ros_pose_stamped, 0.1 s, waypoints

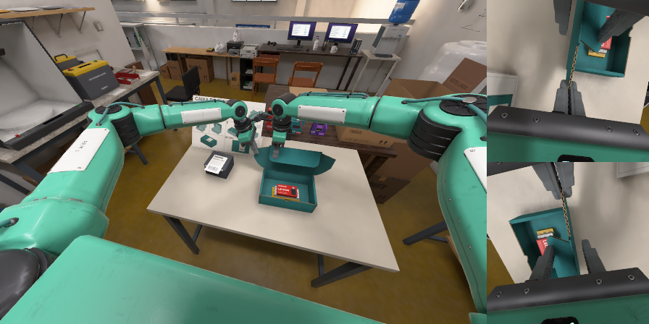R 665 6 202, -1 0 -100, 100 2 -1, 45. L 670 92 184, 0 -42 -91, -100 -3 1, 2. Base. Camera 134 21 679, 67 16 -73, 24 -97 0
right_pose: {position: {x: 0.6651, y: 0.0065, z: 0.2017}, orientation: {x: -0.699, y: -0.715, z: 0.004, w: 0.006}}
right_gripper: {position: 0.0451}
left_pose: {position: {x: 0.6701, y: 0.0924, z: 0.1838}, orientation: {x: 0.702, y: -0.679, z: 0.152, w: 0.155}}
left_gripper: {position: 0.0020}
base: {forward: 0.0000, left: 0.0000, turn_left: 0.000}

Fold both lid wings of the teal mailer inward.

right_pose: {position: {x: 0.6569, y: 0.0053, z: 0.2249}, orientation: {x: -0.697, y: -0.717, z: 0.004, w: 0.006}}
right_gripper: {position: 0.0505}
left_pose: {position: {x: 0.6695, y: 0.0919, z: 0.1787}, orientation: {x: 0.705, y: -0.677, z: 0.149, w: 0.151}}
left_gripper: {position: 0.0003}
base: {forward: 0.0002, left: -0.0007, turn_left: 0.000}
